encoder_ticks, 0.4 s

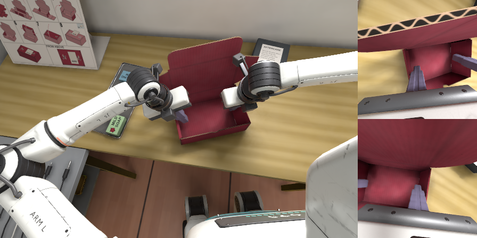R joints 107 18 -110 103 -90 68 77, 465 -32 42, 23 4 -97, 13 -99 -1, 0. L joints 94 51 -96 111 -81 70 -115, 438 140 46, 5 -31 -95, 11 -94 31, 0. Torso joints 271. Base. Camera 185 133 643, 39 4 -92, -8 -99 -8
3270,2258,792,3225,1022,2826,2923,0,3120,2627,955,3312,1122,2840,744,0,271,0,0,2048

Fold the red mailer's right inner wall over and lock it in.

3271,2257,784,3218,1022,2840,2920,5,3107,2626,949,3302,1119,2832,732,0,271,0,0,2048
